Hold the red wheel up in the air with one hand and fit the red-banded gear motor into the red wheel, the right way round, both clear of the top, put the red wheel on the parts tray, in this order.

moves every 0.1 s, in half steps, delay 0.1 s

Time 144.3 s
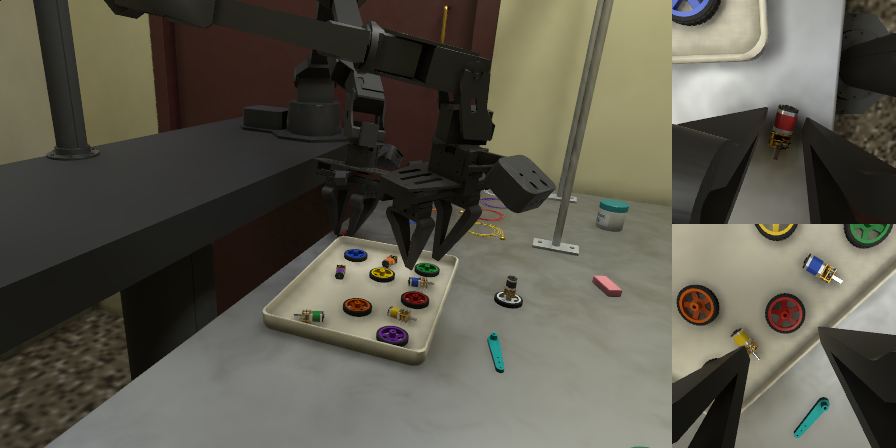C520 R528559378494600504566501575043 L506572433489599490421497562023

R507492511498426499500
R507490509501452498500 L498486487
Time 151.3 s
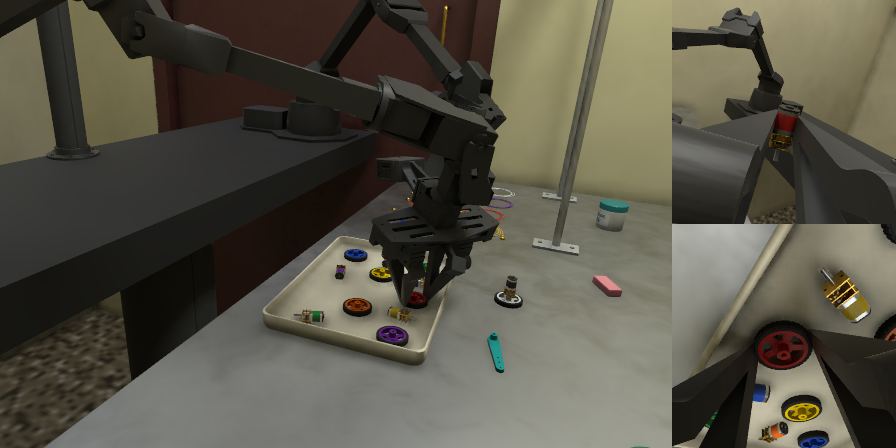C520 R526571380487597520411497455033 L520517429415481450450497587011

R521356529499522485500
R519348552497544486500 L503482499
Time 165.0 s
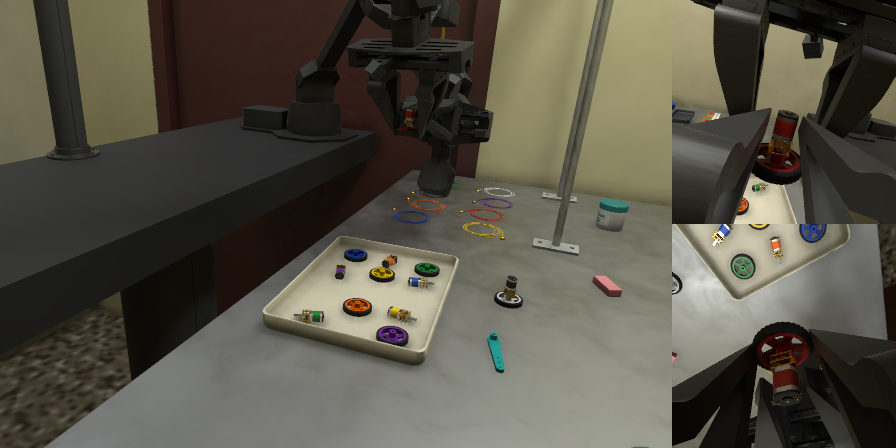C520 R525527409517597518419503559033 L523519408442484420419501558018

R503486499 L547460570
R504496495501496498500 L566460592
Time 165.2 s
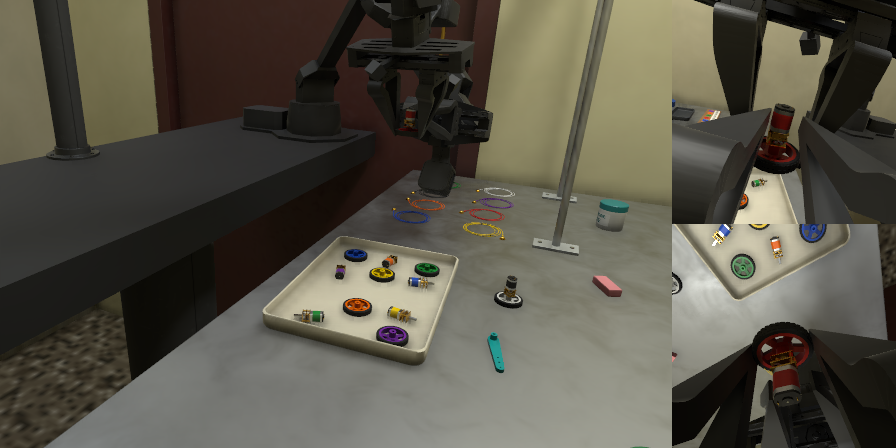C520 R525527409517597518419503559033 L524519411442485420419502558018

R509516482498478499500 L577462605
R513542460495456502500 L572464605493500495500
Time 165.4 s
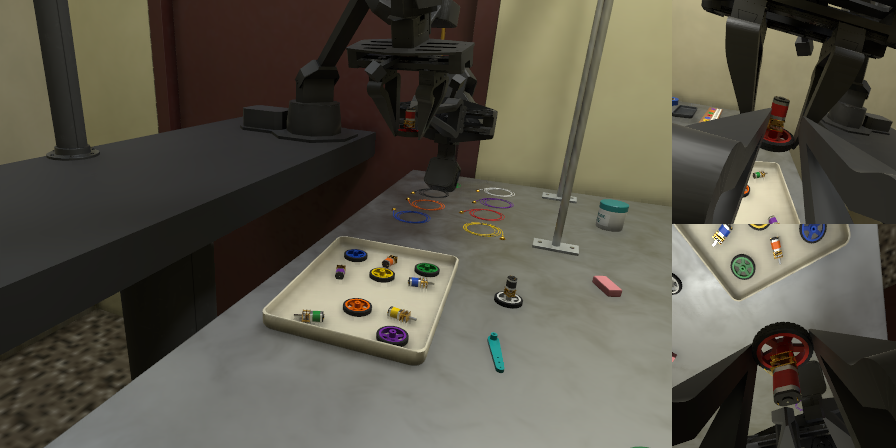C520 R525528409516597518417504556033 L531519420442485420419502558018

R514576433493432508500 L550464578
R512602409493416512500 L525464548
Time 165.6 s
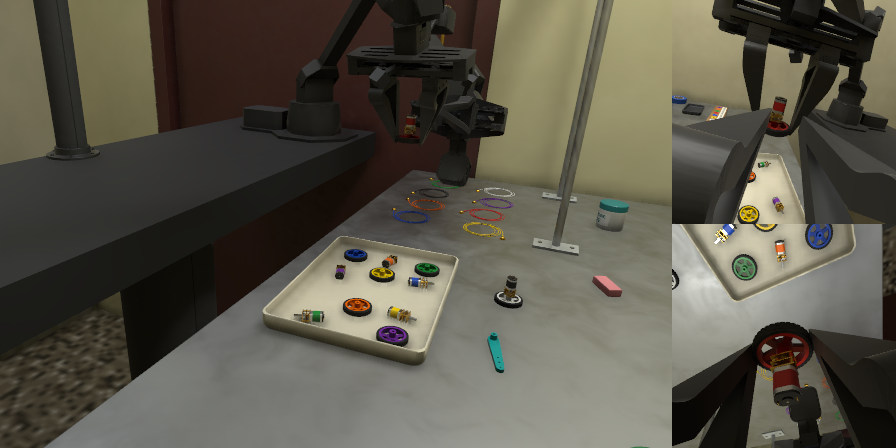C520 R526532407513597519410504544033 L536519427443485419418502558018

R508616396498404512500
R502614394504402512500
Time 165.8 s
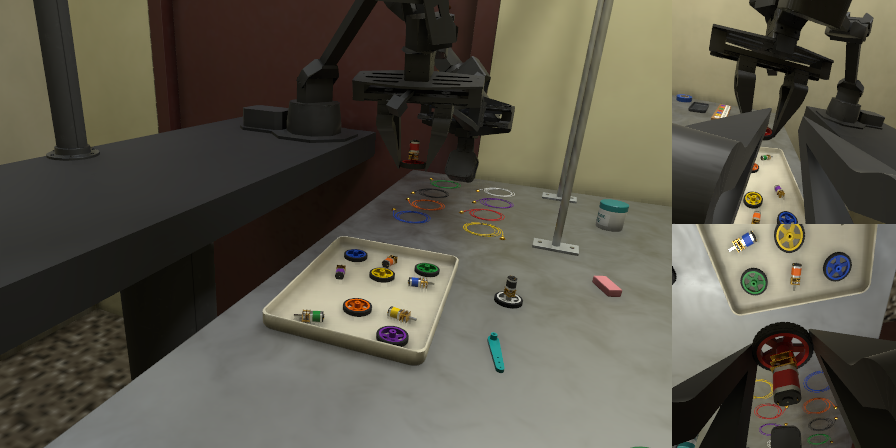C520 R527544397502598518401500511033 L538519430443485420418502558018

R497608403512406509500
R492604416514416507500 L497466503
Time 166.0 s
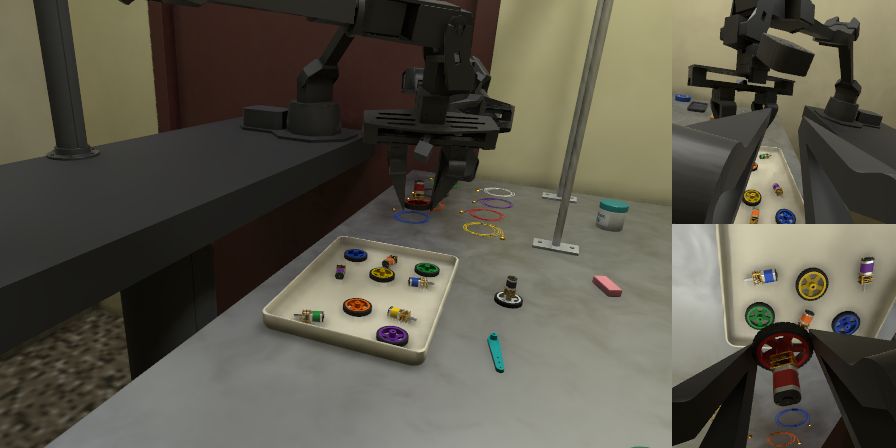C520 R527552390496598519401498488033 L538519430442485420419502558018

R495592443514440503500
R496578469510466502500
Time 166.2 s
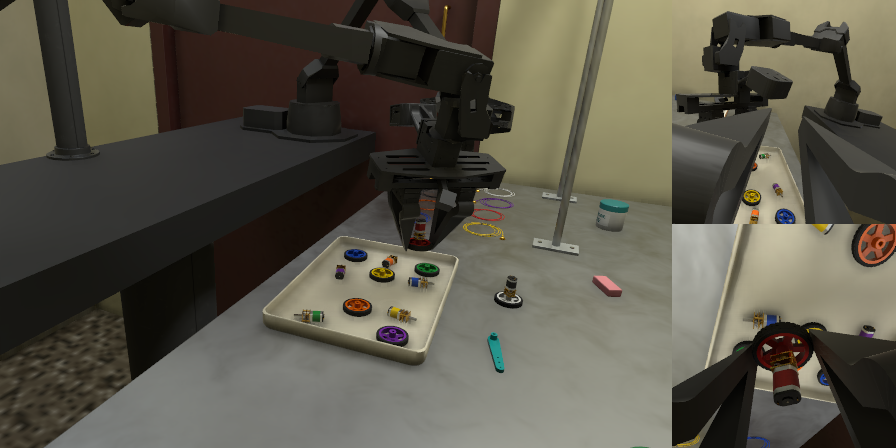C520 R526563382487597521408497460033 L538519430442485420419502558018

R499552491
R501526503503494497500
